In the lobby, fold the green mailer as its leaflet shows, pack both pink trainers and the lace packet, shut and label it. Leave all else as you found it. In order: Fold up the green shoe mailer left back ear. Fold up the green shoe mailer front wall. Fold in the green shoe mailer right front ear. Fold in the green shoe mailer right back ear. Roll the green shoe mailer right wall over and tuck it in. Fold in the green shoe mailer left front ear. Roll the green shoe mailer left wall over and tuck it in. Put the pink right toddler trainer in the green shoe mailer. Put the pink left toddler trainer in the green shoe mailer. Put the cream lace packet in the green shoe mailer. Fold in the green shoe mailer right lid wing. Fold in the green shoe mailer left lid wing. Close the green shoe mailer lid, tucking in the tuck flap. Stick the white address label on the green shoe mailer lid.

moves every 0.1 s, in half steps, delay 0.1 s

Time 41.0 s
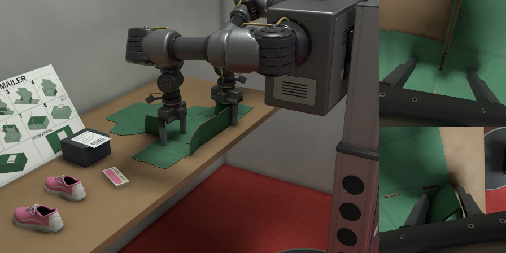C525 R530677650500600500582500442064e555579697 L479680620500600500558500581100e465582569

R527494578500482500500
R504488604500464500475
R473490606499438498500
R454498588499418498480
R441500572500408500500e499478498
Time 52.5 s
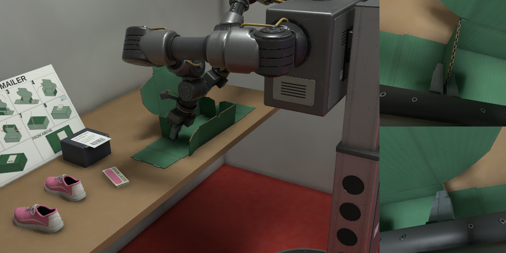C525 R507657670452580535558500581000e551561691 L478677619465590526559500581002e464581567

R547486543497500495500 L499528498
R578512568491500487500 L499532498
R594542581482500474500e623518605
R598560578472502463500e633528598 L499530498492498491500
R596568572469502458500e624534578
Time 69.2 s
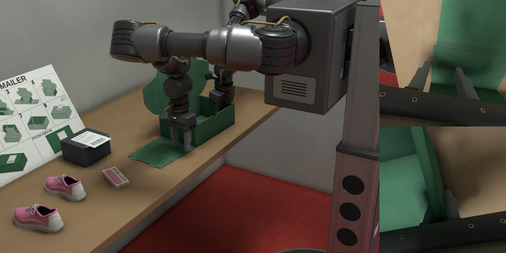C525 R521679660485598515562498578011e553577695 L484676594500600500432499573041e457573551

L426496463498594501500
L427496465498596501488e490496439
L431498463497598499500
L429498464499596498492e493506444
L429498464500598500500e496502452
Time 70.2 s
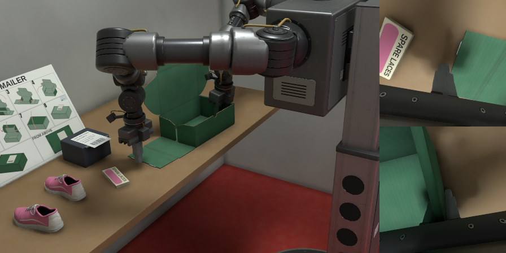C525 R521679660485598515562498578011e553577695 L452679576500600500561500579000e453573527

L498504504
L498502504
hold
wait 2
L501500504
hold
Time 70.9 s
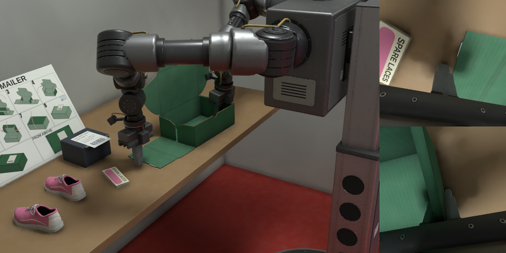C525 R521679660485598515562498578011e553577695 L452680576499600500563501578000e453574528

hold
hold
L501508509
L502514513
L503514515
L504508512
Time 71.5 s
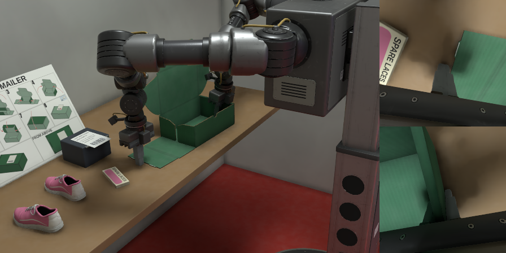C525 R521679660485598515562498578011e553577695 L453681578499600500563501578000e453575529

L505506514
L506506513502500499500
L506504513
L505500511
L505492511
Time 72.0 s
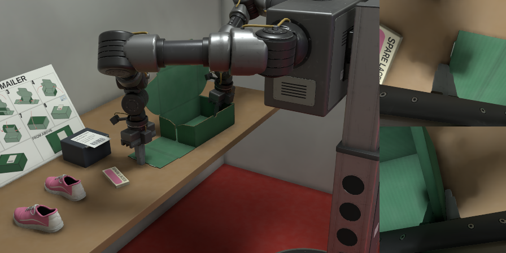C525 R521679660485598515562498578011e553577695 L454681579499600500563501578000e453575530

L506484513
L507476514
L509472516
L511466519502500496500
L515464521504500495500
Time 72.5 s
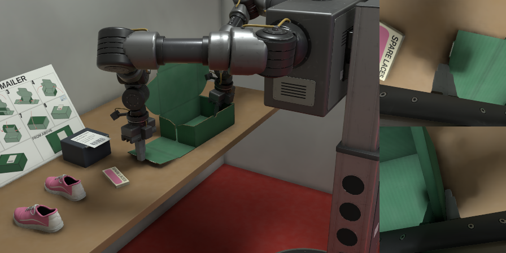C525 R521679660484598515562498578011e553577695 L454677580499600499563501578000e453572531

L517464525509500492500
L520466530512500489500
L524472535517500486500
L527476540520502484500
L531484542524500481500
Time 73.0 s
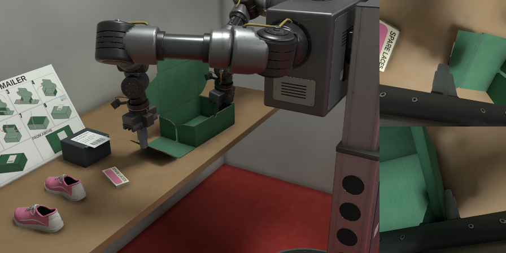C525 R521679660484598515562498578011e553577695 L458667584504600506562493578000e453568527

L532492543525500480500e500512471
L528502541524500479500
L525514536522500480500
L517534525520500484500
L507550514515500487500
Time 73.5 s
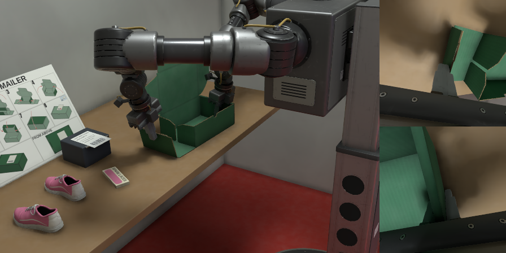C525 R521679660485598515562498578011e553577695 L465665593520595525560468574000e453572521

L499558506
L498558504
L501546504
L501530504
L503514508
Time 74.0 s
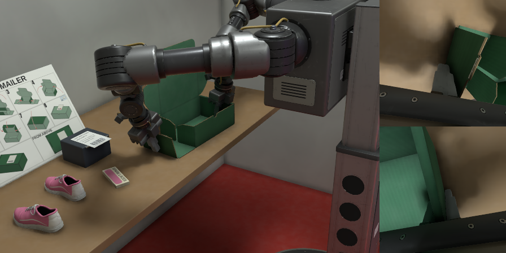C525 R521679660485598515562498578011e553577695 L466677594525592531558460571000e453582519

L503504508500500500500
L501490509
L504480509
L506470513501500502500
L510464518504498502510
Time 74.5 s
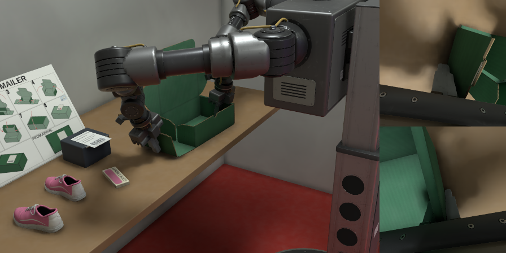C525 R521679660485598515562498578011e553577695 L466677594525592531558460571000e453582520

L512462521506496505509
L513460523508496509526
L517462525511494509500
L517466525514494510536
L518472526516492509500e499492484
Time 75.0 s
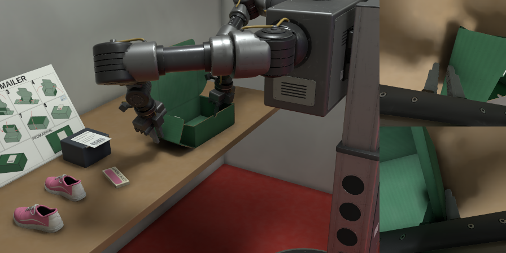C525 R521679660484598515562498578011e553577695 L469667597518591537557460571023e453577516

L520476530516492509520
L523480533514492510500
L525482536510494508500
L529486543508498504500
L532490543504500499500
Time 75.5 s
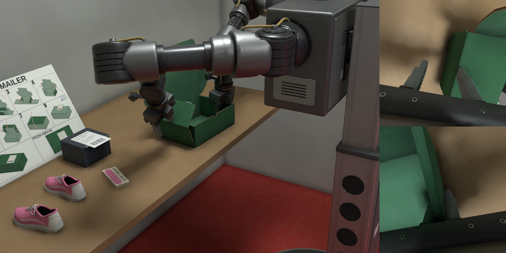C525 R521679660485598515562498578011e553577695 L474660604508587549556455570057e453576515

L522496531
L507498514502500499503
hold
hold
hold
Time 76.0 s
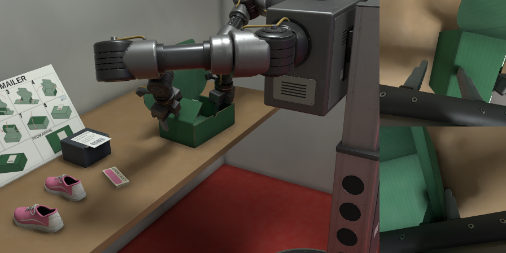C525 R521679660485598515562498578011e553577695 L479659610508585552556453569060e453577520

hold
hold
L513506523497500499494
L526508538496500501486
L531510544493500505500e502492574
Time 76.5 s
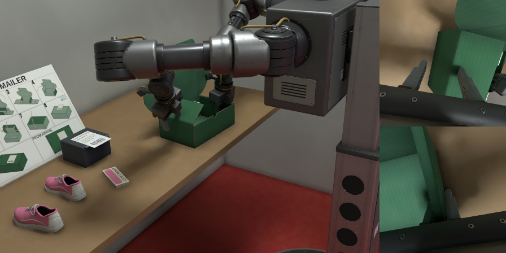C525 R521679660485598515562498578011e553577695 L480659611508586551556454569057e453577521

L523512537492500506495
L514514524488500508500
L507518514484500511500
L503526508475500520500
L503538508468500524500
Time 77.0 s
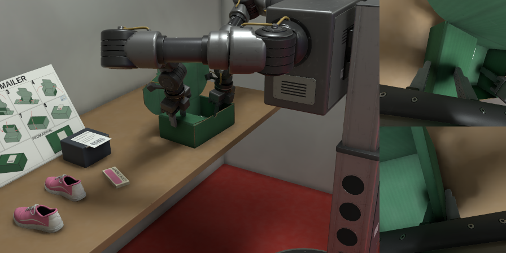C525 R521679660485598515562498578011e553577695 L485661617501590543559464573045e454574537

L500552507464500529500
L496560505464500529500
L494556499471500522500
L491544494481500515491e529512560
L489532491
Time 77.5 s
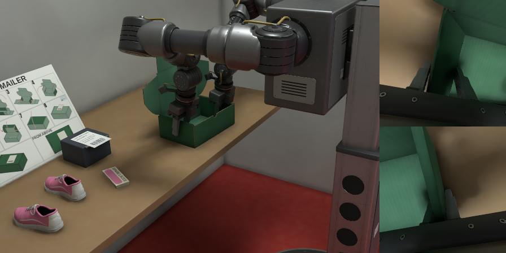C525 R521679660485598515562498578011e553577695 L485673618482597519563497578045e462574564

L486522490495500503478
L484516487
L486514490500500500490
L486512490497500502487
L488510494495500503500
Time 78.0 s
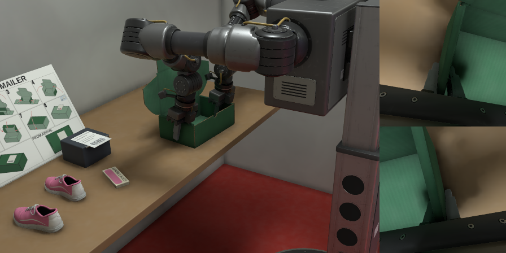C525 R521679660485598515562498578011e553577695 L483676615479596517563500578013e463576566

L489512495
L489516495
L491520494
L490524492
L488530489
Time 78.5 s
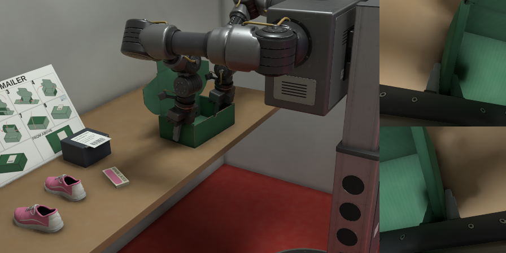C525 R521679660485598515562498578011e553577695 L483678615479596515563502578011e463576567

L486534490
L486536490
hold
R494504502499500498500 L494504502500500500500
hold
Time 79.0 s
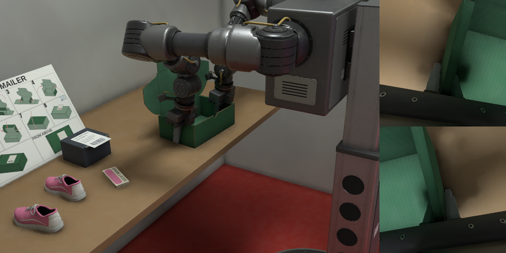C525 R521679660485598514562498578011e553577695 L483679614480597513562502578012e463578567

hold
hold
R500504500503500505497
R498502501503500505515 L497504499501500502515
R495488503507500510500 L497492502504502502500
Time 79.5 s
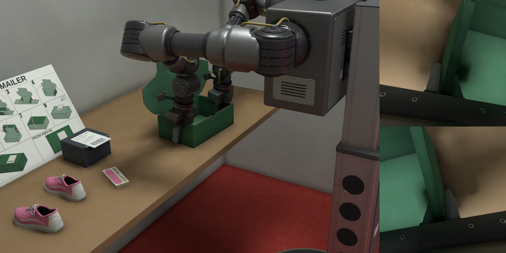C525 R520679660486598514562498578012e553577695 L482679614480597513562502578011e463577566

R493466505509500516534 L498472504508502504533
R497426502 L501430502
R502392496505500507523 L507392495504500502515
R509370492e513388494 L510370493e503392483
R518372495500498500500e525388497 L507374485e506394474
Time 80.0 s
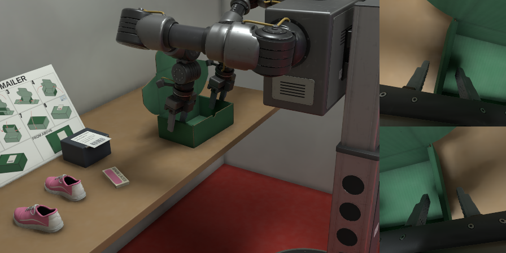C525 R519663660478596518562500578052e554567696 L482663614479596517563500578052e463568564

R549396522497494499500 L484398455499500498500e491416438
R581430551494484499503 L457436420498500497504e475446396
R603458568487462502500 L431472407497498495500e465478371
R609476566480442502503e717516618 L416496412495498493504
R610484565475430503500e751538604 L406508419493496493500
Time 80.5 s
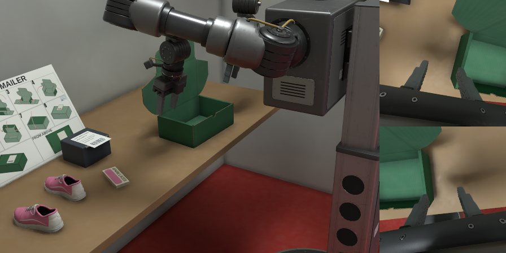C525 R536643669475596508548505588059e575549708 L473645599481597516562500578060e459550546

R610486565473426504500e752552567 L401512420493496493504
R595488554476434504500 L400512418494496492500
R573490539481450504500 L399512417495498493503
R542494522488470501500 L395514414495498493500
R516498509 L396516416493496493504
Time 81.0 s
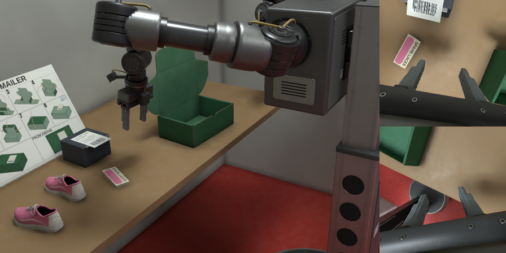C525 R559639682476594476497524597058e628559723 L449647579487599511561500580067e455555518

L396516416493496493500
L397514418493496493504e503508466
L397512418495496493500e502506479
L398510419495498493503
L397512418494498495500
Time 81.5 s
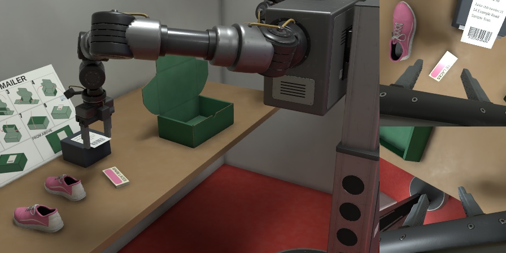C525 R560639683477594475495525597058e632560723 L423651558494600505558499581078e456558506

L400512421493496493500e491528523
L415512432494496495500
L435508448495498496500
L464504472
L486500490498500501503
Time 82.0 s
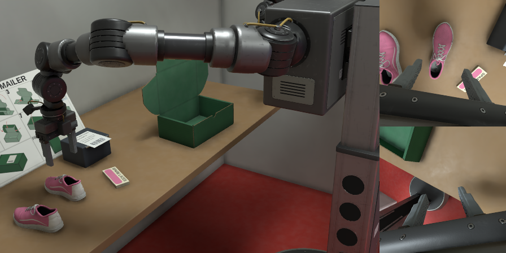C525 R560639683477594475495525597058e632560723 L402653541499600501556499583078e454564511

hold
L500500500
hold
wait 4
R504498499 L502500499
hold
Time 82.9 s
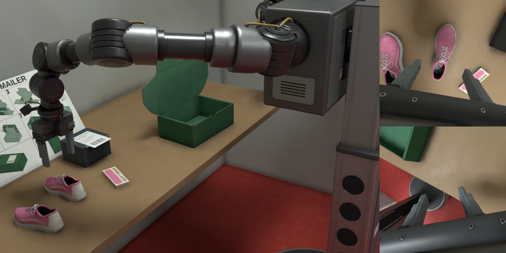C525 R560639683477594475495525597058e632560723 L401653541499600501556500583081e454564513

hold
hold
hold
L497534499500502500500
L497568499500506500500e495550511
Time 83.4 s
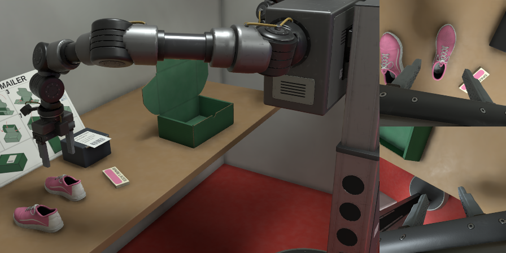C525 R560639683477594475495525597058e632560723 L401653540499600501556500583081e454564512

L497590499e496564515
L497586502500502500460e495558518
L498570501500500500460e500548517
L501548502500500500460
L500526500501500502467
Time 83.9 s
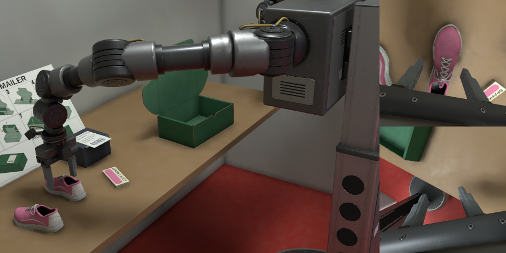C525 R560639683477594475495525597058e632560723 L401673541500600500558500581065e453577517

hold
hold
hold
L502502499500500500494
hold
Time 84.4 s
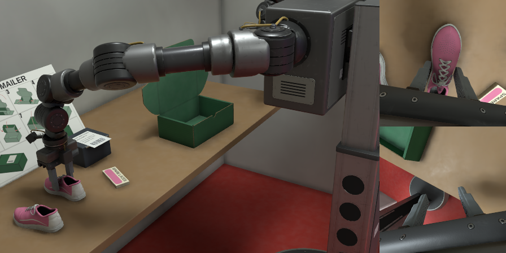C525 R561639683477594475495525597058e632560723 L401675541499600501558500581045e453579517

hold
L502450499
L508400504497506499500
L536388524498526501500
L572416545498548504500
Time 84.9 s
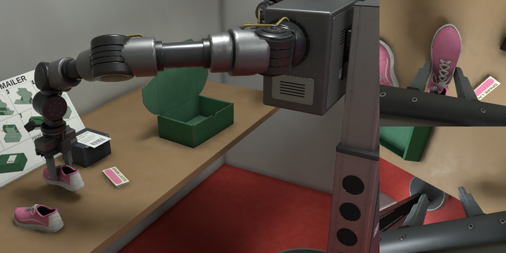C525 R560639683477594475495525597058e632560723 L401663541498600501561501579045e453573514

L598448561496564505500
L606472570495572506500
L611484574495576506500e504470502
L614484577496576505500e502470518
L617484578496576505500e500472529
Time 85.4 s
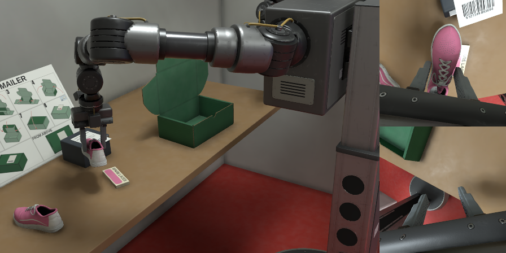C525 R560639683477594475495525597058e632560723 L426653557492600499594508533045e455561507

L617484578499578506500e500476539
L615484579500578507500e500474549
L615486579502576506500
L615486579502576506500
L612486581502572506500
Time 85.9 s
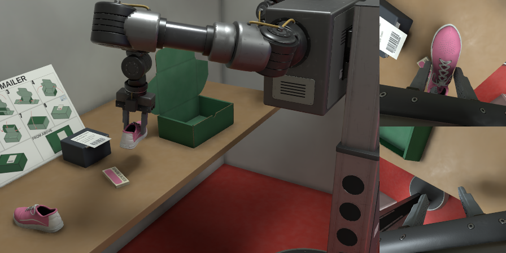C525 R560639683477594475495525597058e632560723 L455650577487599505594514468045e455555518

L602488592501556504500
L590494603499534503500e517484624
L578498614500516500500e528490636
R500500500500498500500 L571500617e536498633
L567500619e545502629
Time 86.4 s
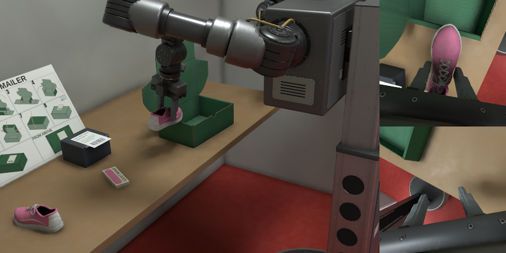C525 R560639683477594475495525597058e632560723 L478648602487599510577517438045e459552545

L566500620e555504625
L566500620e563504619
L565500616
L554500596
L540500572
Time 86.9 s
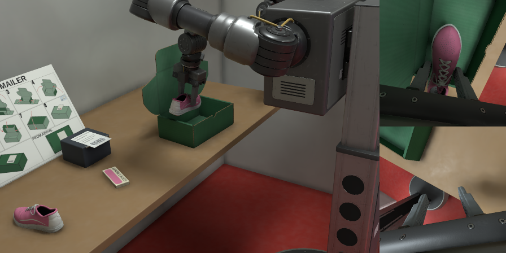C525 R561639683477594475494525597058e632560723 L494648631487599510577516438045e472553576

L519498538
hold
hold
hold
hold
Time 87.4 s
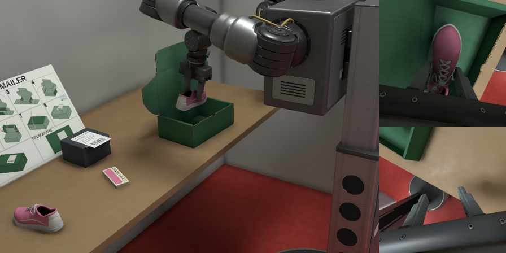C525 R560639683477594475494525597058e632560723 L497648638487599511577517438045e479554584

L491536508
L481574515
L477598516
L479594515
L486578512
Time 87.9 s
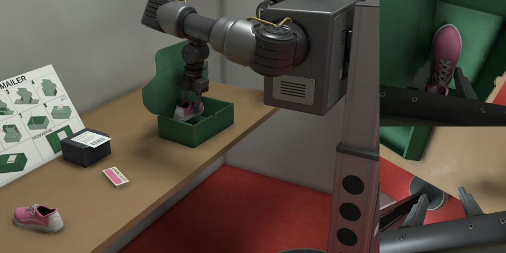C525 R560639683477594475494525597058e632560723 L494662641487599510577516438045e478563586

L492558506
L497536502
L500522500500502500510
L500510500
L500508500500500500500
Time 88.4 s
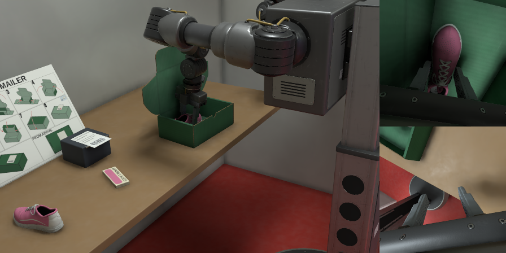C525 R561639683477594475494525597058e632560723 L493673642487599510576517438047e479573588

hold
hold
hold
hold
hold
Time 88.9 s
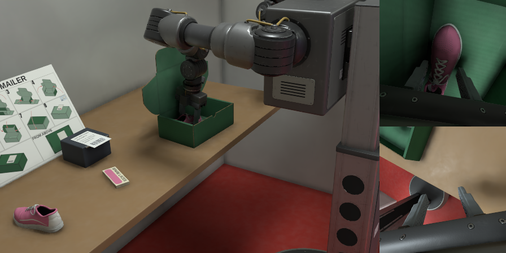C525 R561639683477594475494525597058e632560723 L493674642487599510577517438055e479574588

L507448495
L512396489500500500503
L511366478
L507372461500500500510
L493398430500498500500e471416437
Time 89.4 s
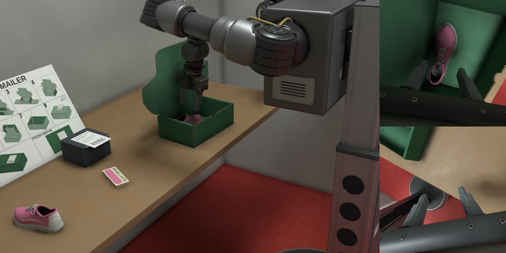C525 R561639683477594475494525597058e632560723 L495655639487599511577517438064e478562585

L475428401499494498500e458432415
L451462383499482498500
L434486383498470497504
L420500387498462494500
L412508390498456494500
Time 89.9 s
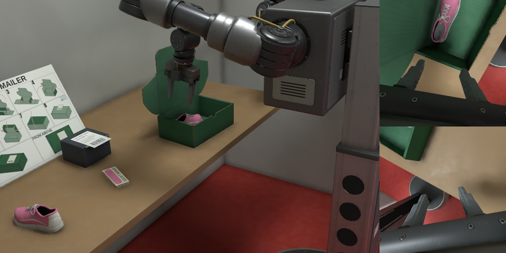C525 R561639683477594475494525597058e632560723 L485642615487599509585516450069e467548564

L411512391499454496500
L412512390498452497500e467510385
L414510392498454497500e476508388
L415510394498454497503e484512392
L412510393499454496500e490518390
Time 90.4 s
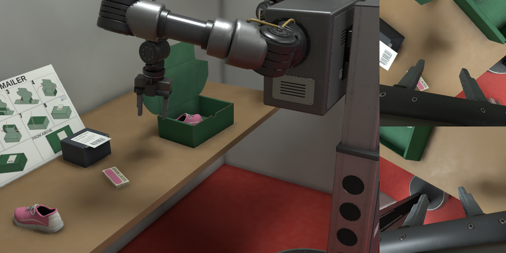C525 R560639683477594475494525597058e632560723 L463645588488599503598512486069e457551535

L412510393499454496504e496518391
L412510393499454496500e501518400
L413510395501454497500e506518411
L413510395501454497500
L414510396501454497503
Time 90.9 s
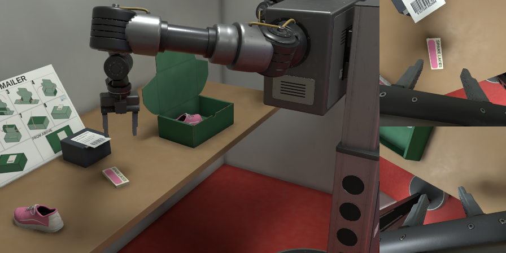C525 R560639683477594475494525597058e632560723 L440647561492600499596508526073e456556508

L414512396502454496500
L414512396503454498500
L414510396503454498500
L414510396502454499500e508512470
L414510396502454499500e502510489
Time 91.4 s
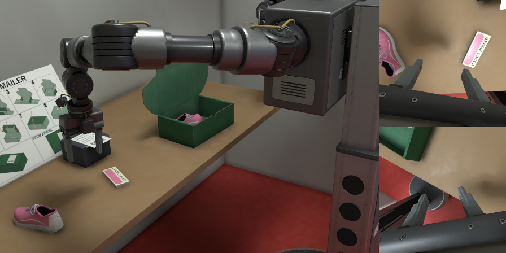C525 R560639683477594475494525597058e632560723 L419650535496600499578503562076e459561492

L413510398502454499504
L413510398503454498500
L416510402502456499500
L428508416502464499500
L445506441500474500500
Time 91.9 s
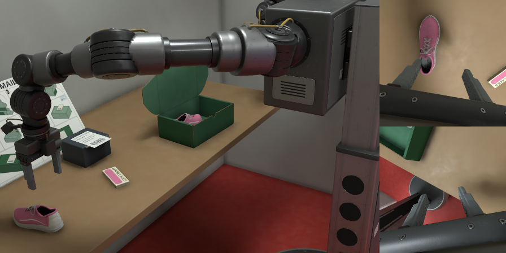C525 R560639683477594475494525597058e632560723 L398653509499600501548500588080e458566495

R501500502 L470502470500486500500
hold
hold
L498500501498500501500
hold
